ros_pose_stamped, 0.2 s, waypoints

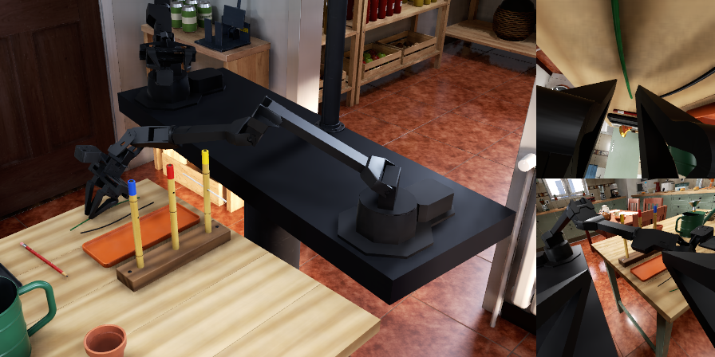R 211 -165 1055, 39 91 -12, 92 -38 12, 66. L 541 -6 820, 67 1 -74, -1 100 0, 19. Camera 984 1228 1627, -54 -68 -50, -79 61 1
right_pose: {position: {x: 0.2112, y: -0.1655, z: 1.0548}, orientation: {x: -0.600, y: -0.449, z: -0.574, w: 0.329}}
right_gripper: {position: 0.0660}
left_pose: {position: {x: 0.5411, y: -0.0059, z: 0.8204}, orientation: {x: -0.006, y: 0.933, z: 0.003, w: 0.360}}
left_gripper: {position: 0.0190}

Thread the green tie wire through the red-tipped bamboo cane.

left_pose: {position: {x: 0.5422, y: -0.0066, z: 0.8153}, orientation: {x: -0.005, y: 0.932, z: 0.002, w: 0.364}}
